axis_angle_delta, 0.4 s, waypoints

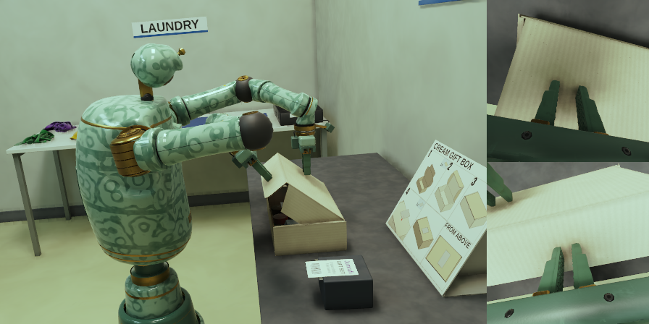R 405 -27 196, 61 0 -79, 0 -100 0, 13. L 539 80 171, -1 -1 -100, 1 -100 1, 24. Base. Camera 347 -1405 638, -1 96 -27, 100 -1 -8

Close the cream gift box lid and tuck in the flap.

right position: 0.1 -0.1 -2.8; rotation: -0.58 -0.81 0.10 0.3; gripper: 1.3
left position: -0.3 0.0 -0.4; rotation: -0.24 -0.60 -0.76 0.6
base: 0.0 0.0 0.0
